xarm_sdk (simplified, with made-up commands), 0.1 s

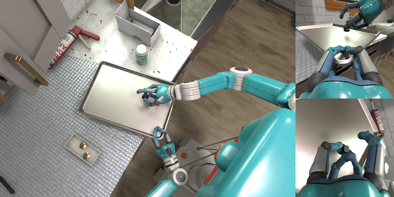R 520 -19 102, 67 44 -60, 54 -84 0, 18, tips 0 -16 123, 48 0 123, 0 16 124, 17 0 84. L 391 59 70, 89 -45 4, -34 -61 72, 7, tips 0 7 122, 3 0 121, 0 -13 122, -14 0 122. Camera 314 233 1063, 19 -24 -95, -76 -65 1
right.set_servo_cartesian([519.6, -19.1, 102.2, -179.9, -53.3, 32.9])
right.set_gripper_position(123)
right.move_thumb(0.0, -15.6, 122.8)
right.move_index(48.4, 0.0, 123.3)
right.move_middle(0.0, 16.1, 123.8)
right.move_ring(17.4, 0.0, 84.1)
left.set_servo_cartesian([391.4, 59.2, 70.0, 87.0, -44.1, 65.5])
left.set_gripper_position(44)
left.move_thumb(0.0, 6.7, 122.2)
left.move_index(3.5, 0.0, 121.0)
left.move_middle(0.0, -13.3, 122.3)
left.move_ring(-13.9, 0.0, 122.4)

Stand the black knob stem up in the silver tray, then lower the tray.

right.set_servo_cartesian([519.1, -19.2, 96.7, -179.9, -53.3, 32.9])
right.set_gripper_position(24)
right.move_thumb(0.0, -6.9, 118.6)
right.move_index(48.4, 0.0, 123.4)
right.move_middle(0.0, 4.4, 118.1)
right.move_ring(17.4, 0.0, 84.0)
left.set_servo_cartesian([391.7, 59.3, 72.3, 83.9, -44.7, 67.7])
left.set_gripper_position(0)
left.move_thumb(0.0, -18.5, 102.0)
left.move_index(-27.9, 0.0, 91.1)
left.move_middle(0.0, 20.8, 93.6)
left.move_ring(20.3, 0.0, 94.3)
